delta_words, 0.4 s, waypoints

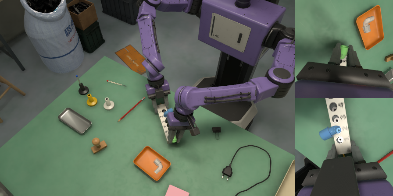R -12 910 607, 11 93 -36, -97 2 -23, 40. L 34 881 440, -24 94 -26, -94 -29 -16, 21. Camera 933, -6 81 59, 100 8 0

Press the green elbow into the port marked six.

R near 1 cw 1 tipright 1 close 10 L up 2 near 2 tipaway 1 ccw 1 close 21
